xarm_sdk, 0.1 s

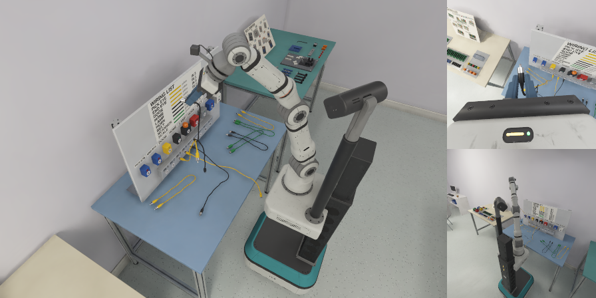R 426 372 733, 57 30 -77, 46 -89 0, 13. Base. Camera -20 948 1254, 34 -60 -72, -87 -49 0
arm.set_servo_cartesian([426.2, 371.7, 732.9, -179.6, -39.9, 27.3])
arm.set_gripper_position(101)
base.move(0.0, 0.0, 0.0)

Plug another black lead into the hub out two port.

arm.set_servo_cartesian([425.5, 371.1, 738.0, -179.6, -39.9, 27.3])
arm.set_gripper_position(1)
base.move(-0.1, 0.0, 0.0)
